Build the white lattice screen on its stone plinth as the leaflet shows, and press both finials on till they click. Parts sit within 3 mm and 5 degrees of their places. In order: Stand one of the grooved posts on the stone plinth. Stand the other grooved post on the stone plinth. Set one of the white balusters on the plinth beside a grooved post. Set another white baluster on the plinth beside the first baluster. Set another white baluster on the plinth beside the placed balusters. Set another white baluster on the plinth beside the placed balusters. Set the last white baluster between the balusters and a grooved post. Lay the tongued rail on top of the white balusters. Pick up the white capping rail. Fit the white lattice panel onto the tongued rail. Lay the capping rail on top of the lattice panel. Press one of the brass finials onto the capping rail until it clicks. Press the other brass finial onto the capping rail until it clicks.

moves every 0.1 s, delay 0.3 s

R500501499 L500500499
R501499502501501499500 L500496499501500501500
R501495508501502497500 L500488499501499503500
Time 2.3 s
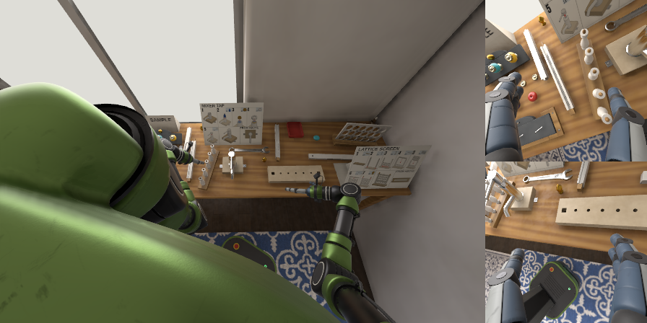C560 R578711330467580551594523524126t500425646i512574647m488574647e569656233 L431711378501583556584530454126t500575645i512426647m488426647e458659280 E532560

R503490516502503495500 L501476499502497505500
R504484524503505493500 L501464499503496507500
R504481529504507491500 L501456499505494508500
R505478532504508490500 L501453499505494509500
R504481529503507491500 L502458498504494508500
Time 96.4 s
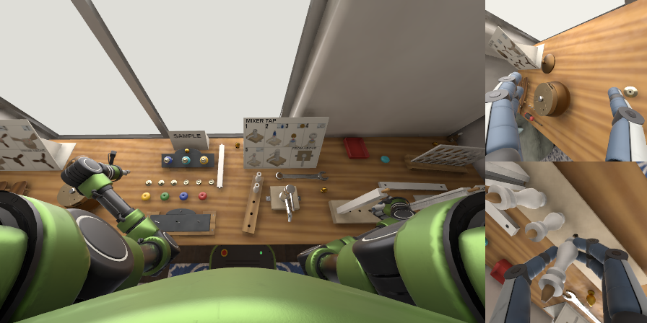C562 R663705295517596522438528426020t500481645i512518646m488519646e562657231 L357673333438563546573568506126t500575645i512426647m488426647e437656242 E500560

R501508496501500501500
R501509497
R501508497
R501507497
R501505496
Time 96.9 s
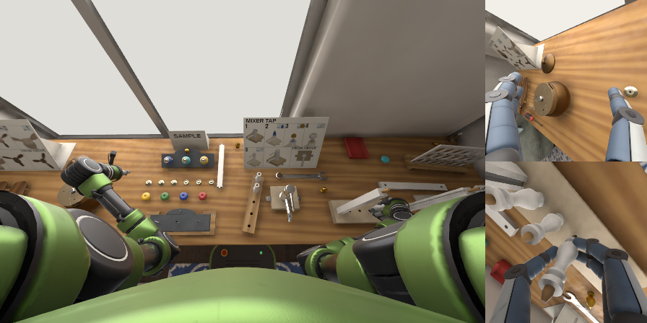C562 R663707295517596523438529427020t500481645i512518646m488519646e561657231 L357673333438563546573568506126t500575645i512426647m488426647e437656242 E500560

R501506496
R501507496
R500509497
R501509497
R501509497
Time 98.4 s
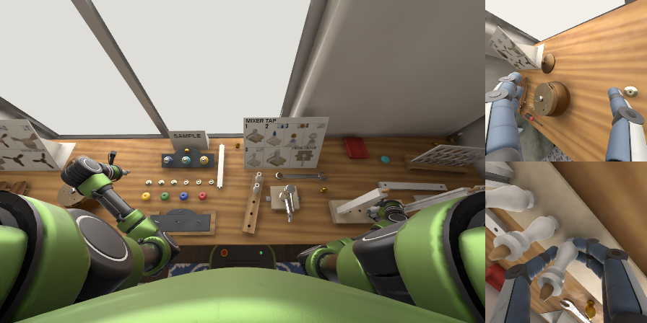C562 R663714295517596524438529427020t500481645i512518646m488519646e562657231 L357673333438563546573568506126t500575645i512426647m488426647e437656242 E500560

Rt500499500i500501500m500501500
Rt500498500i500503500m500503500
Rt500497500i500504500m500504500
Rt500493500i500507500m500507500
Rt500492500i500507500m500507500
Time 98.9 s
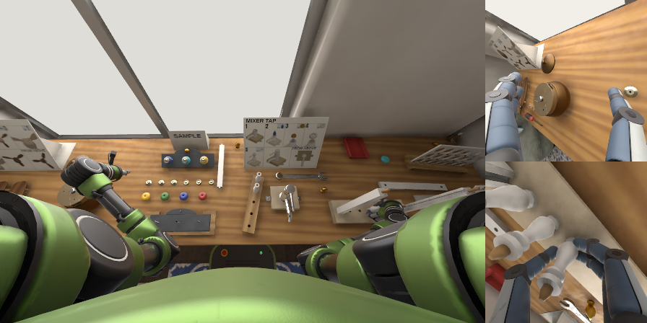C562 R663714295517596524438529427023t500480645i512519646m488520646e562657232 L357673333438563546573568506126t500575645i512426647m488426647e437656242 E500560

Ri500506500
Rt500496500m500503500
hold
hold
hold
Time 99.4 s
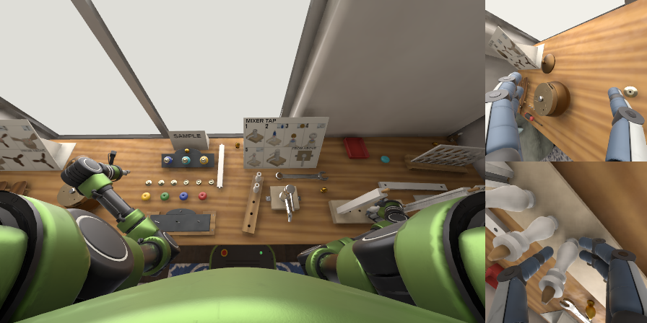C562 R663714295517596524438529427040t500471645i512528646m488528646e562657232 L357673333438563546573568506126t500575645i512426647m488426647e437656242 E500560

R501497497
R501488497
R501476497
R501466496
R500458497
R498454499500500501500
R494452506501498502500
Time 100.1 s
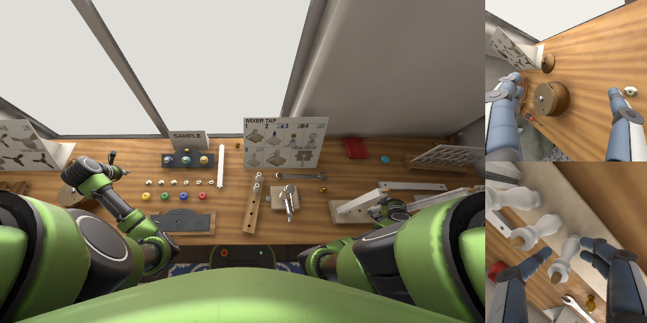C562 R663708295517596524438529427041t500470645i512529646m488529646e562657231 L357673333438563546573568506126t500575645i512426647m488426647e437656242 E500560

R486451516502494504500
R476450527502490505500
R466451536502487506500
R458455541502485507500
R450461541502484507500
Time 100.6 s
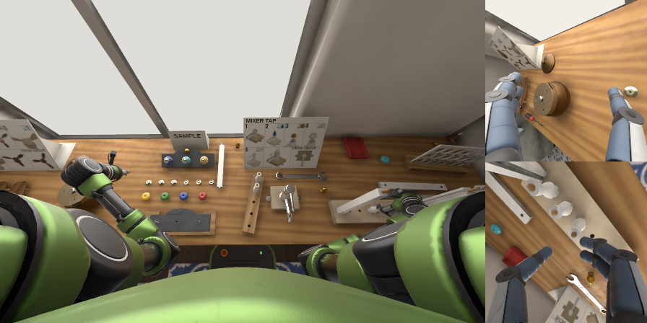C562 R660688299514596525441529425041t500470645i512529646m488529646e563657232 L357673333438563546573568506126t500575645i512426647m488426647e437656242 E500560

R443468539501483507500
R436476535501483507500
R430485529500483508500
R426495522500484508500
R424502517499484508500
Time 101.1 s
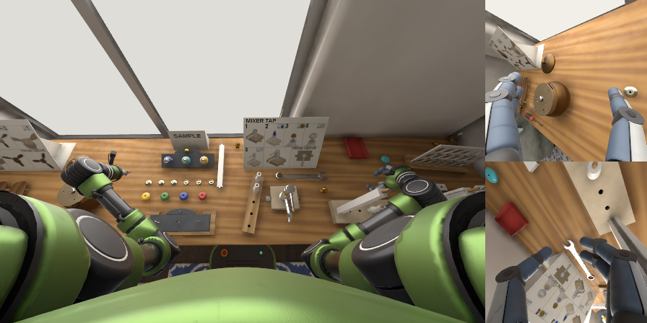C562 R636669318498596528458525413042t500470645i512529646m488529646e566657235 L357673333438563546573568506126t500575645i512426647m488426647e437656242 E500560

R422507513499483508500
R421510510498482508500
R421513507497481506500
R421515505497480505500
R421516503497479503500
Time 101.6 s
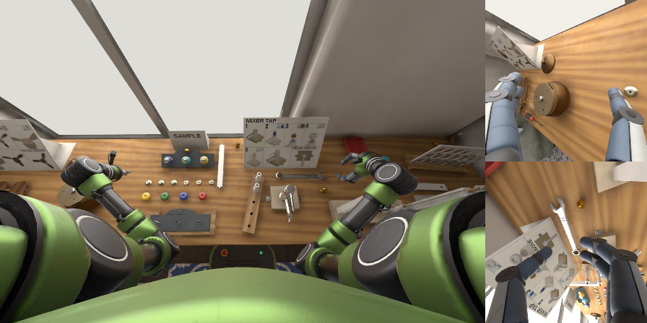C562 R607668327484595525475521405042t500470645i512529646m488529646e561657232 L357673333438563546573568506126t500575645i512426647m488426647e437656242 E500560

R420517501497477501500
R420517499497476498500
R419518497499475496500
R419519496501474495500
R420520492504473494500
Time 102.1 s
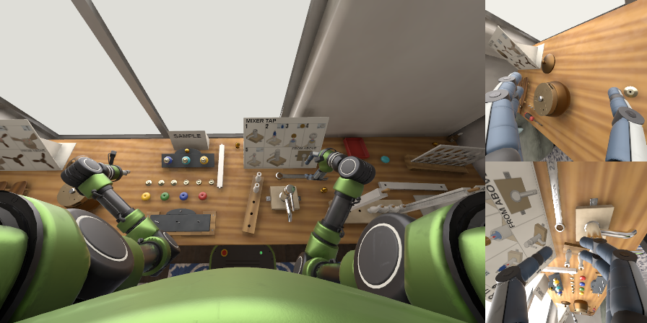C562 R573673330474596513504515401042t500470645i512529646m488529646e556657225 L357673333438563546573568506126t500575645i512426647m488426647e437656242 E500560

R421523488507473493500
R425526484511476493500
R434532480515480494500
R448534480517485496500
R466534483514490499500
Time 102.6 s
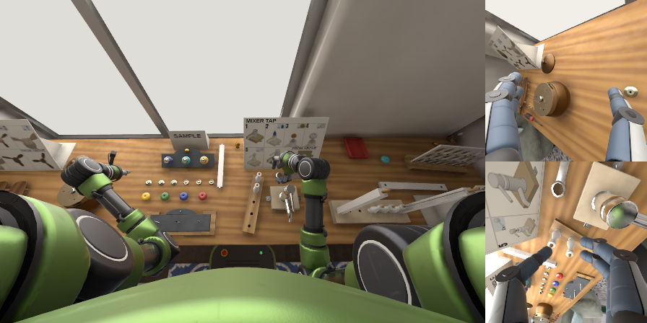C562 R540680328481598508541515410042t500470645i512529646m488529646e558657219 L357673333438563546573568506126t500575645i512426647m488426647e437656242 E500560

R482529488509495500500
R492519493
hold
R499505498
R500504497501500500500
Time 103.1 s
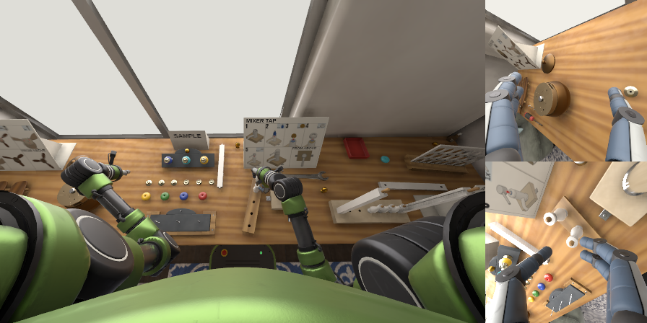C562 R522692323483596522557528423042t500470645i512529646m488529646e565654207 L357673333438563546573568506126t500575645i512426647m488426647e437656242 E500560

R500503497
hold
hold
hold
hold
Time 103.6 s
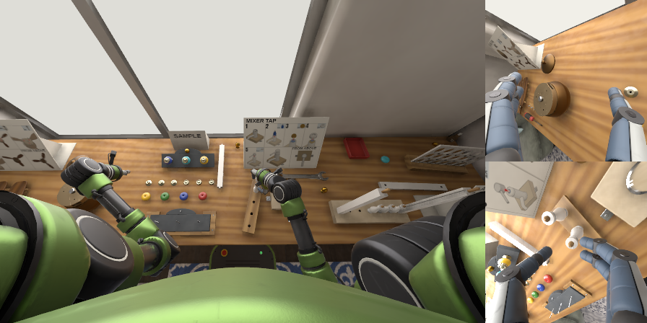C562 R522693322483596524557529424042t500470645i512529646m488529646e566654205 L357673333438563546573568506126t500575645i512426647m488426647e437656242 E500560

R499502498
R498503498
hold
hold
R499502498
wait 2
R500511497
R500520497
R500530497
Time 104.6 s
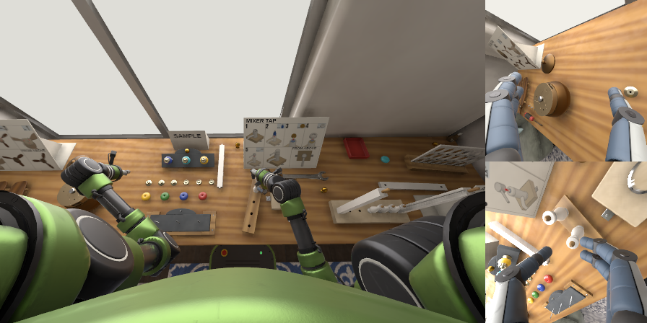C562 R522693323483596524557529424042t500470645i512529646m488529646e566654206 L357673333438563546573568506126t500575645i512426647m488426647e437656242 E500560

R500535498
R500538498500499501500
R500538497
R500535497
R500530497500500500500
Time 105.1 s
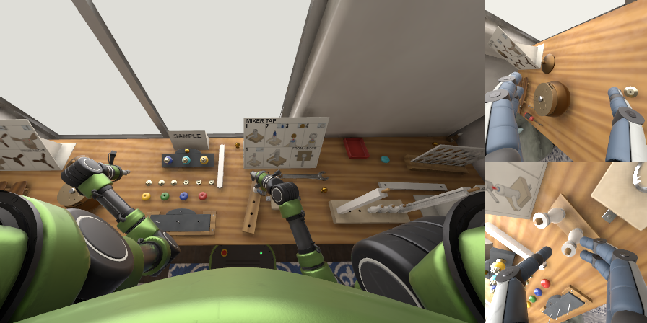C562 R522702323483596524557529424042t500470645i512529646m488529646e566654205 L357673333438563546573568506126t500575645i512426647m488426647e437656242 E500560

R500520498
hold
hold
hold
hold
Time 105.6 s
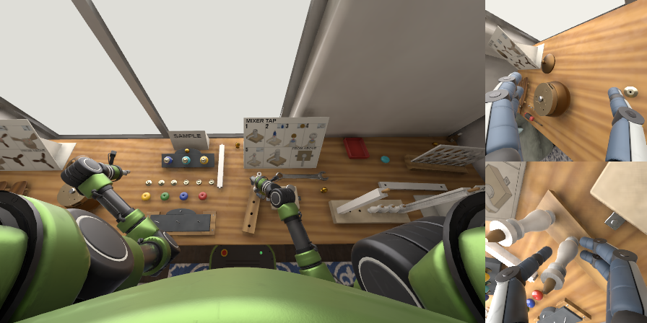C562 R522714323482596523558529424042t500470645i512529646m488529646e566654206 L357673333438563546573568506126t500575645i512426647m488426647e437656242 E500560

hold
hold
R499501497
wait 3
Rt500504500i500496500m500496500
R500502498t500512500i500488500m500488500
Rt500512500
Rt500512500i500488500m500488500
Rt500502499i500498499m500498499
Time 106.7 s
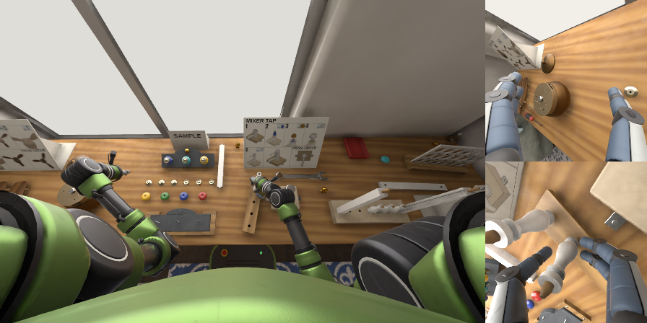C562 R522714322482596523558529424040t500471645i512528646m488528646e566654206 L357673333438563546573568506126t500575645i512426647m488426647e437656242 E500560

Rt500505497i500497498m500497498
Rt500508496i500495498m500496498
Ri500495498
Ri500494498m500494498
hold
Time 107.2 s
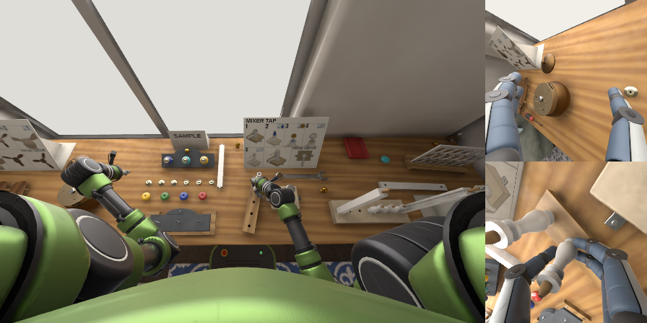C562 R522714323482596523558529424022t500480645i512519646m488519646e566654206 L357673333438563546573568506126t500575645i512426647m488426647e437656242 E500560

hold
R500492498
R501480498499500500500
R505466501495499499500
R512457505490498499500
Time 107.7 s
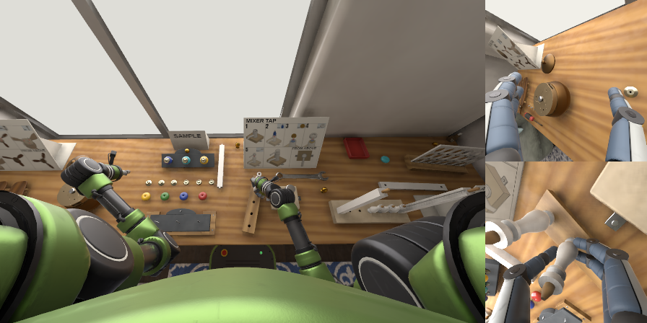C562 R522714323482596523558529424020t500481645i512519646m488519646e566654206 L357673333438563546573568506126t500575645i512426647m488426647e437656242 E500560

R526451511486500500500
R541449515484503501500
R555451515486508504500
R565455513489513506500
R572462508493517507500
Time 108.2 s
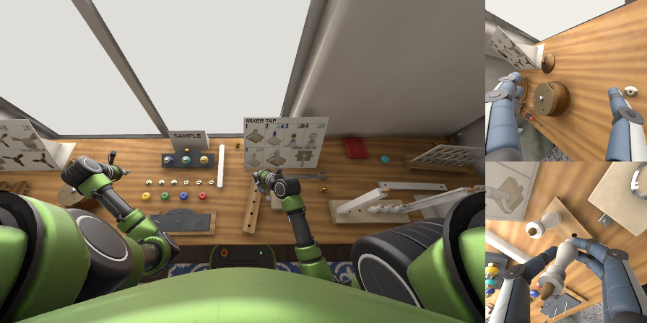C562 R527698325482598512559521422020t500481645i512519646m488519646e561656213 L357673333438563546573568506126t500575645i512426647m488426647e437656242 E500560

R576466505496519507500
R579471501499520507500
R581474498501520506500
R582477494502520504500
R582479492503520502500
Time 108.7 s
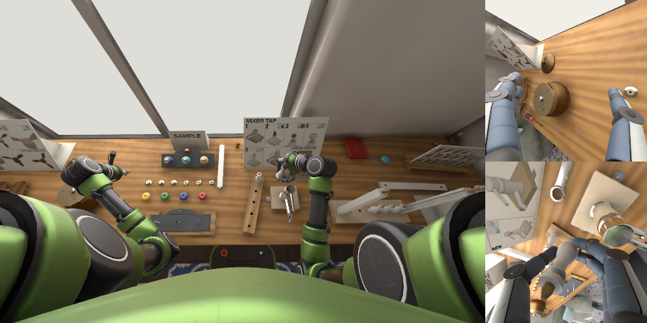C562 R551681329475597504542515410020t500481645i512519646m488519646e557657223 L357673333438563546573568506126t500575645i512426647m488426647e437656242 E500560

R582481490504519500500
R582483488504518498500
R583485486504516497500
R583488485503516496500
R583494483503515496500
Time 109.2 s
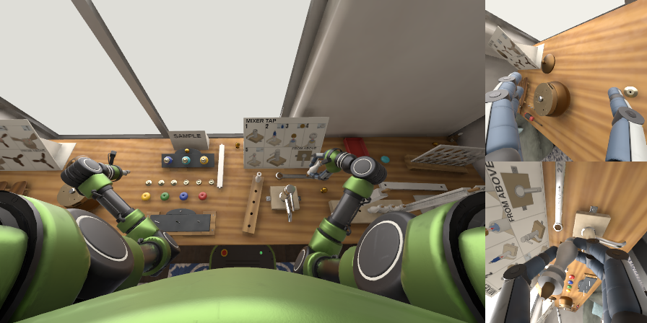C562 R584670328472595515514520403020t500481645i512519646m488519646e558657230 L357673333438563546573568506126t500575645i512426647m488426647e437656242 E500560

R582501480502514496500
R579512476502513496500
R573524471501513496500
R562538464500514495500
R551548459500514494500
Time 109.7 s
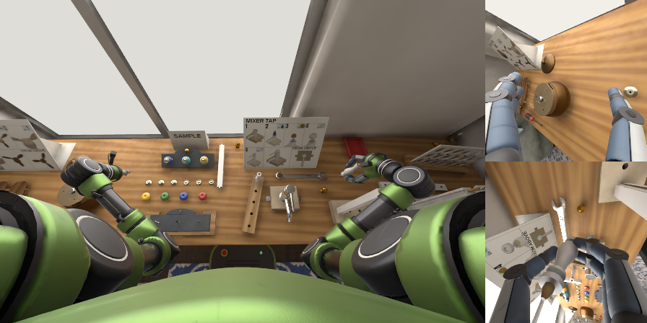C562 R618665323481595526493525403020t500481645i512519646m488519646e567657236 L357673333438563546573568506126t500575645i512426647m488426647e437656242 E500560

R540557454499515492500
R531561453498514490500
R522562456497512489500
R516560463497510489500
R510551474497507491500
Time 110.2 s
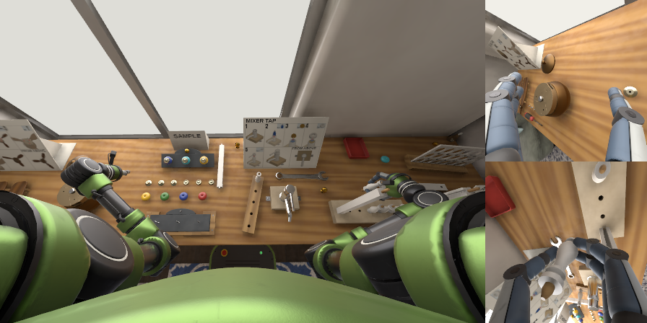C562 R643680309493595530476527407020t500481645i512519646m488519646e567657234 L357673333438563546573568506126t500575645i512426647m488426647e436656242 E500560

R506540483498504494500
R503525491
hold
R501506496
hold
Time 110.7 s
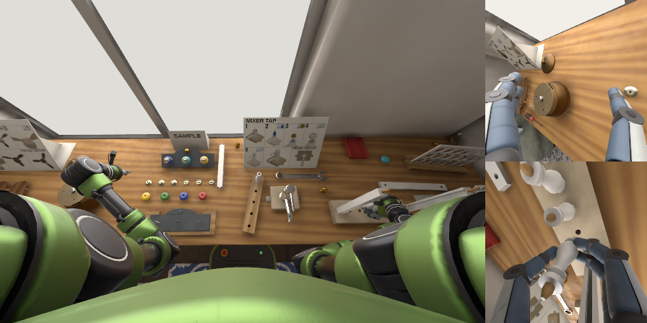C562 R650702296509596526468528410020t500481645i512519646m488519646e557657230 L357673333438563546573568506126t500575645i512426647m488426647e437656242 E500560

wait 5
R502502497
hold
hold
hold
hold
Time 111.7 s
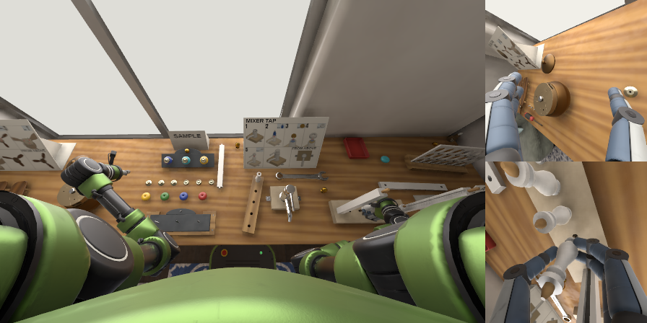C562 R650705295511596526468528410020t500481645i512519646m488519646e556657230 L357673333438563546573568506126t500575645i512426647m488426647e437656242 E500560

R501503496
R501505496
R501507496
R501508497
R501508497
R501507497
R501506497
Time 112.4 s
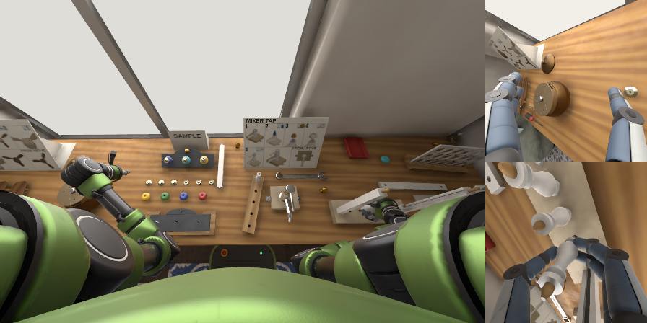C562 R650706295511596526468528410020t500481645i512519646m488519646e556657230 L357673333438563546573568506126t500575645i512426647m488426647e437656242 E500560

R501506497
R501506497
R501507497
R501508497
R501509497
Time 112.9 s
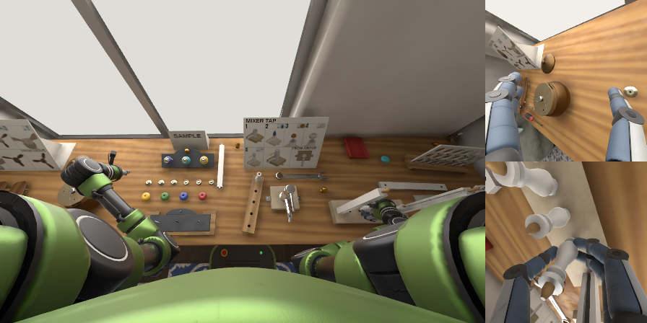C562 R650708295511596526468528410020t500481645i512519646m488519646e557657230 L357673333438563546573568506126t500575645i512426647m488426647e437656242 E500560

R501509497
R501509497t500506499i500493498m500494498
R501509497
R501509497
R501508497
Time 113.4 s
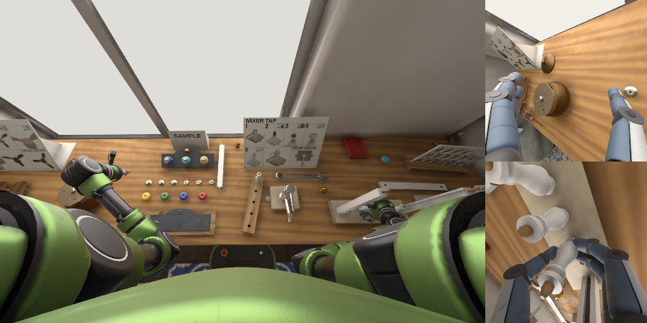C562 R650711295511596526467528410020t500481645i512519646m488519646e557657230 L357673333438563546573568506126t500575645i512426647m488426647e437656242 E500560

R501506497
hold
hold
Rt500505498i500496499m500496499
Rt500501500i500499500m500499500
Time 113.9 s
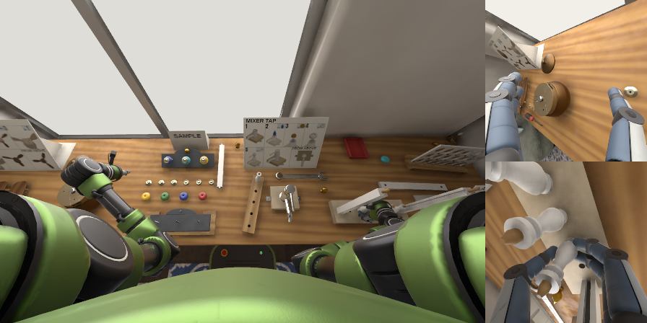C562 R650713295511596526468528410020t500480645i512518646m488518646e557657230 L357673333438563546573568506126t500575645i512426647m488426647e437656242 E500560

Rt500499500i500501500m500501500
Rt500498500i500502500m500502500
Rt500497500i500504500m500504500
Rt500495500i500505500m500505500
Rt500492500i500508500m500508500
hold
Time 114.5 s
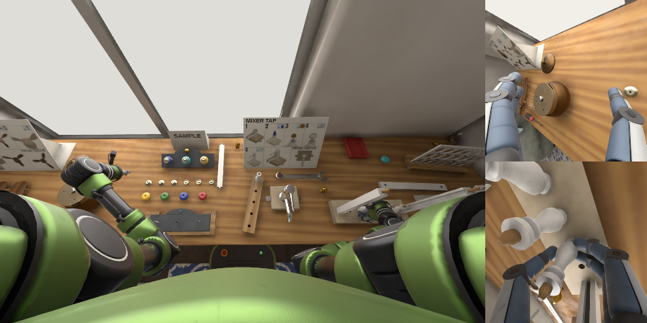C562 R650714295511596526468528410024t500478645i512520646m488520646e557657230 L357673333438563546573568506126t500575645i512426647m488426647e437656242 E500560

Ri500505500
hold
Rm500501501
hold
R501499497
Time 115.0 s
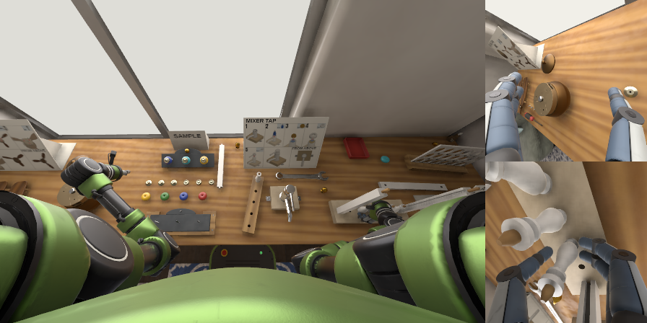C562 R650714295511596526468528410040t500470645i512528646m488528646e557657230 L357673333438563546573568506126t500575645i512426647m488426647e437656242 E500560

R501490497
R501480497
R501469497
R500462497
R500457498500499501500
R499455502500497501500
R496452512500491502500
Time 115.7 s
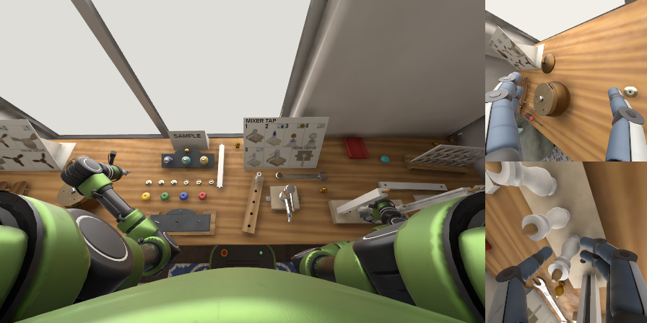C562 R650708295511596526468528410041t500470645i512529646m488529647e557657230 L357673333438563546573568506126t500575645i512426647m488426647e437656242 E500560

R491450524501485503500
R484449536501480503500
R477450542501476503500
R468454545500475501500
R459458543501474500500
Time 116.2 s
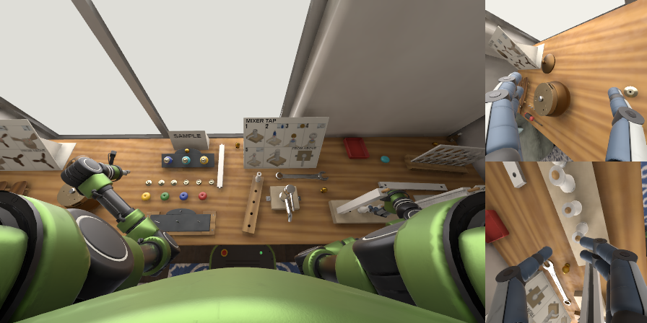C562 R648687299507596527475528407041t500470645i512529646m488529647e561657231 L357673333438563546573568506126t500575645i512426647m488426647e437656242 E500560

R448467537502475498500
R440475530503475498500
R433486524504476499500
R429495520504476500500
R426503516503477502500
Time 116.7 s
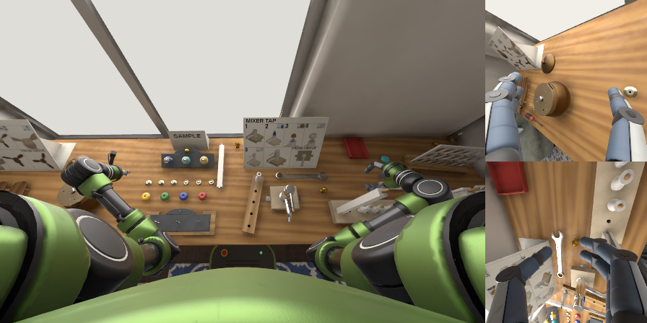C562 R634668318497596528509528404041t500470645i512529646m488529647e570656237 L357673333438563546573568506126t500575645i512426647m488426647e436656242 E500560

R426508514502477503500
R426513512502477504500
R426516510501477505500
R426519509501477505500
R426520507501476505500
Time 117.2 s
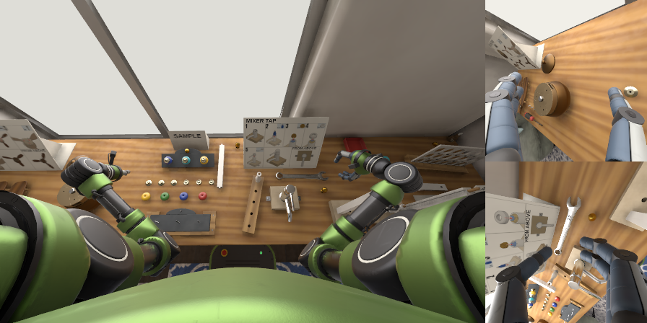C562 R600665329487595529544532416041t500470645i512529646m488529647e562657234 L357673333438563546573568506126t500575645i512426647m488426647e437656242 E500560

R426521506500475504500
R426522506500475503500
R426523505500475502500
R426525504501475501500
R426527503501475499500
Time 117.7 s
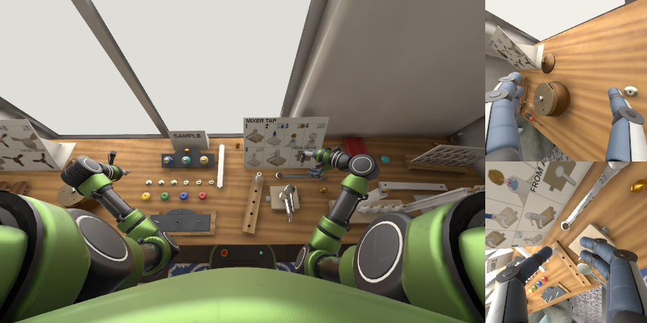C562 R571671333474594523566535433041t500470645i512529646m488529647e559657231 L357673333438563546573568506126t500575645i512426647m488426647e437656242 E500560

R429530502501475498500
R437532502501478496500
R448534501501481496500
R465533500500487496500
R480529499500492498500
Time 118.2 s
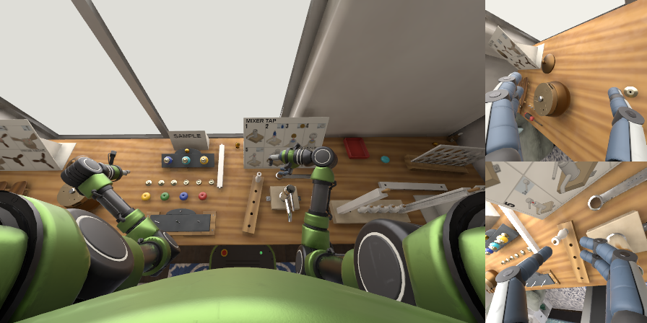C562 R540681336469594512586534461041t500470645i512529646m488529647e559657232 L357673333438563546573568506126t500575645i512426647m488426647e437656242 E500560

R492519498
hold
hold
hold
hold
